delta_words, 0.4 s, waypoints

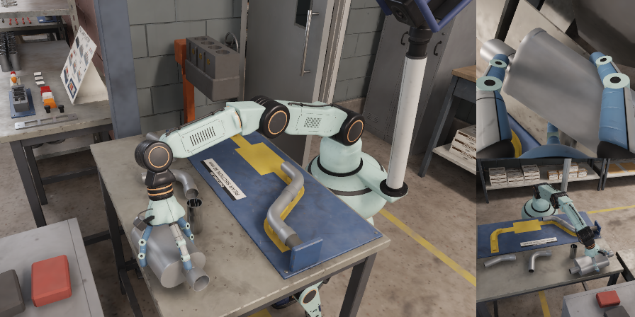R -135 698 663, 18 92 -35, -54 39 75, 132, tips 0 -85 146, 66 26 149, -62 25 149. Base. Camera 748, 2 53 85, 100 -4 0

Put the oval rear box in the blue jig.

R right 22 up 103 away 25 tipaway 1 cw 1 tipleft 1 close 15t500500500i458491502m538493501 B500500500
